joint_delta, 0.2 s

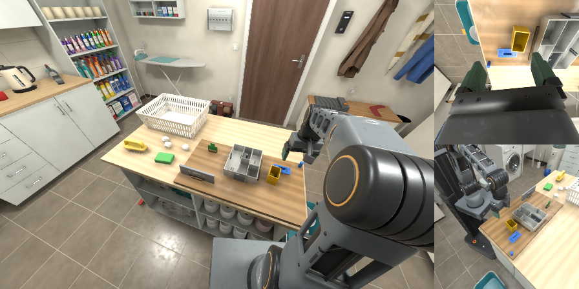R joints 18 5 107 0 68 -12, 428 -121 237, 0 0 -100, 11 99 0, 85. Torso joints 503. Base. Camera 22 171 675, 72 4 -69, 6 -100 0

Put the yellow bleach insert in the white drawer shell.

R469545512500443591483 B500500500
